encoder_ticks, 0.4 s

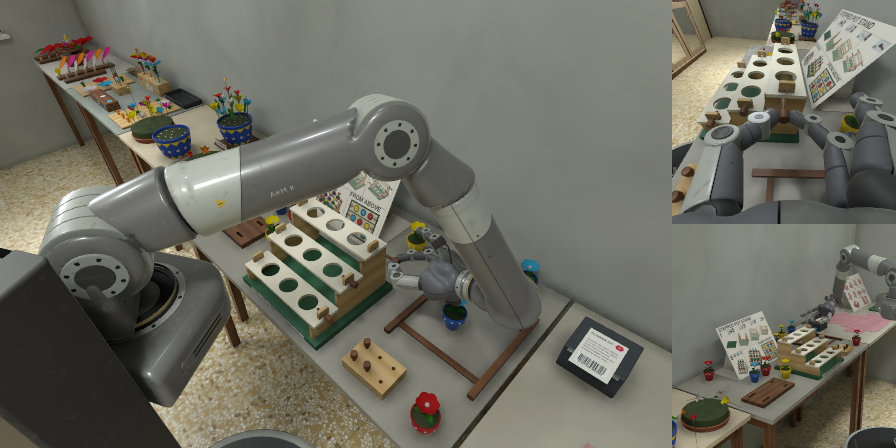R joints 53 74 -15 79 26 118 -112, 466 -315 192, 48 81 -33, 86 -50 3, 10, tips 0 -18 175, 30 95 177, 0 16 178, -30 102 174. Torso joints 927. Base. Camera -200 -419 856, 72 28 -63, 31 -95 -6
2648,2891,1875,2944,2338,3387,768,10,0,-18,175,30,95,177,0,16,178,-30,102,174,927,0,0,2048

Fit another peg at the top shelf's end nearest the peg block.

2657,2930,1903,2913,2338,3416,774,0,0,-4,170,30,94,177,0,-6,168,-30,108,170,927,0,0,2048
